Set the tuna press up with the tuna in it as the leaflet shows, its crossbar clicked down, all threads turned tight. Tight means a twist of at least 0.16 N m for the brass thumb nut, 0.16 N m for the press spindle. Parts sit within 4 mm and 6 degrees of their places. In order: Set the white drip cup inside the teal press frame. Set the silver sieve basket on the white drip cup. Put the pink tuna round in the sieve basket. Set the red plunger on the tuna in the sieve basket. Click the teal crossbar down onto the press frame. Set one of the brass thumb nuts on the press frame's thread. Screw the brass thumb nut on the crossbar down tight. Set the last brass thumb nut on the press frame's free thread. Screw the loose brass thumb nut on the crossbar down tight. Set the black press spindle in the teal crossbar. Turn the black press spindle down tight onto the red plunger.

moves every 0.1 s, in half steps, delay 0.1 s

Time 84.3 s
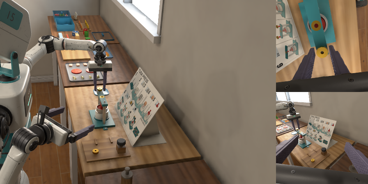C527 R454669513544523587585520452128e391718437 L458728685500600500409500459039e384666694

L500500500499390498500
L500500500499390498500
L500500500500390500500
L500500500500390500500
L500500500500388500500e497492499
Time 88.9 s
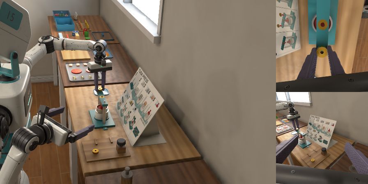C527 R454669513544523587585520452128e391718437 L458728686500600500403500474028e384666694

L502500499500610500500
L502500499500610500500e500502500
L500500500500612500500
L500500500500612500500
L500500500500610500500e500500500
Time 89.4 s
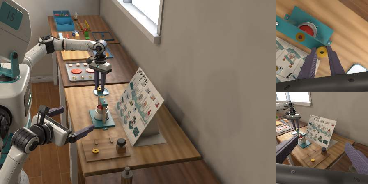C527 R454669513544523587585520452128e391718437 L458728686500600500430500571028e384667694

L500500500500602500511
L500500500500564500500
L500500500500522500500
L500500500500504500500
hold
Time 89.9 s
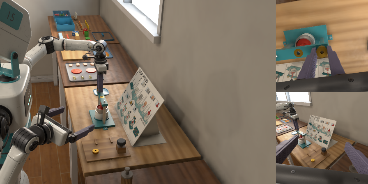C527 R454669513544523587585520452128e392718436 L458728686500600500472500596039e384667694

hold
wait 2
L500500500500452500500
L500500500500406500500e496494500
L500500500500392500500
L499500498500390500500
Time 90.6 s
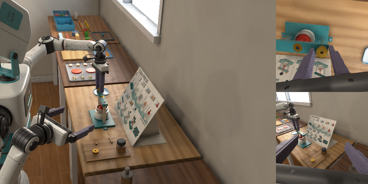C527 R454669513544523587585520452128e392718436 L458728686500600500433500574039e384666694

L500500500500388500500
L500500500500390500500
L500500500500390500500e496492500
L500500500500390500500
L500500500499390498500
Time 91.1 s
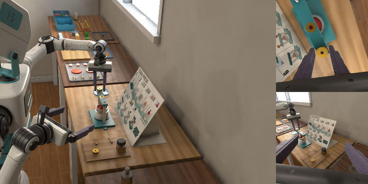C527 R454669513544523587585520452128e392718436 L458728686500600500402500479039e384665694

L500502500500390500500
L500500500500390500500
L500500500500390500500e497492499
L500500500500388500500
L502498499500388500500
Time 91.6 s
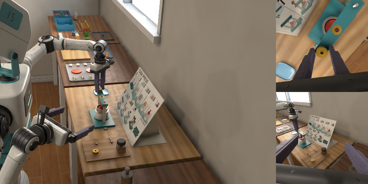C527 R454669513544523587585520452128e392718436 L458729686500600500469500405039e384665694

L500500500500390500500
L500502500500390500500
L498500501500390500500
L500500500500390500500e496492500
L500500500500390500500
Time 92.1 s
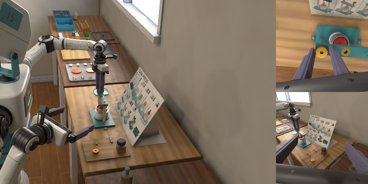C527 R454669513544523587585520452128e392718436 L458728686500600500567500425039e384664694

L500500500500390500500
L500500500500390500500
L500500500500388500500
L500500500500388500500e497492499
L500500500500390500500
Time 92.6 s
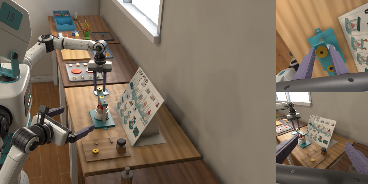C527 R454669513544523587585520452128e392718436 L458729685500600500598500521039e384664694

L500498500500390500500
L500500500500398500500
L500500500500436500500
hold
L500500500
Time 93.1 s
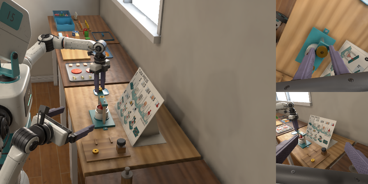C527 R454669513544523587585520452128e392718436 L458728685500600500553500585039e383663694

L500500500500500500461
hold
hold
hold
hold
hold
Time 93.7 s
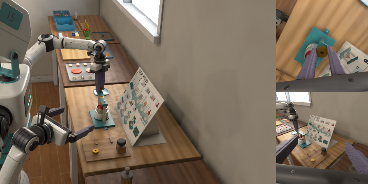C527 R454669513544523587585520452128e392718436 L458728686500600500553500585028e384663694

L500500500500508500500
L500500500500546500500
L500500500500588500500
L500500500500606500500e502498499
L500500500500610500500
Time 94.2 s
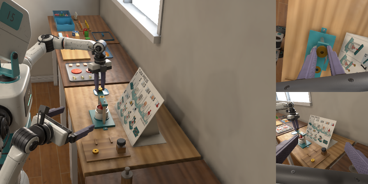C527 R454669513544523587585520452128e392718436 L458728685500600500589500545028e384664694

L500500500500610500500
L500500500500610500500
L500500500500612500500
L500500500502612499500e500498500
L500500500502610499500
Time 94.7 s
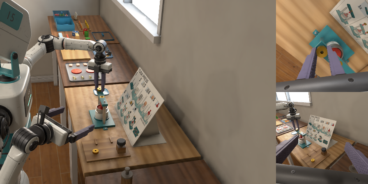C527 R454669513544523587585520452128e392718436 L458728685500600500583500445028e384664694

L500500500500610500500
L500500500500610500500
L502500499502610499500e500498500
L502500499500612500500
L502500499500612500500
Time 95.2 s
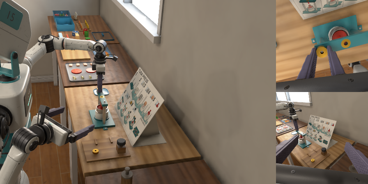C527 R454669513544523587585520452128e391718437 L458729686500600500494500400028e384665694

L502500499499610498500
L502500499500610500500
L502500499500612500500e496498500
L502500499499612498500
L502500499500610500500
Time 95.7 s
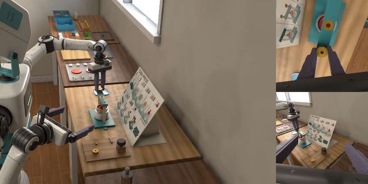C527 R454669513544523587585520452128e392718436 L458729686500600500411500455028e384666694

L502500499500610500500
L502502499499610498500
L500502500500610500500e500498500
L500502500500612500500
L500502500500612500500
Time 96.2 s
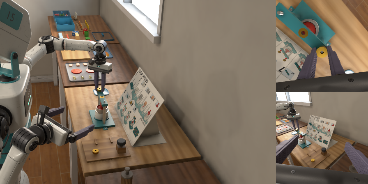C527 R454669513544523587585520452128e392718436 L458729686500600500416500555028e384666694

L500502500500610500500
L500502500500602500511
L500502500500564500500
hold
L500500500500504500500
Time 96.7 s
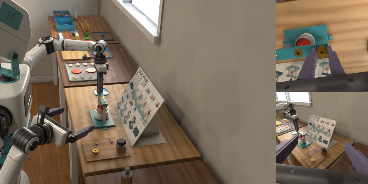C527 R454669513544523587585520452128e392718436 L458729686500600500472500596028e384667694

hold
hold
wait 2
L500500500500452500500e497490499
L500500500500406500500
L499500498500392500500
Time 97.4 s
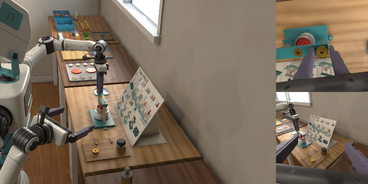C527 R454669513544523587585520452128e392718436 L458729686500600500450500586039e384666694

L500500500500390500500
L500500500500390500500
L500500500499390498500
L500500500499388498500e500494500
L500500500498388501500
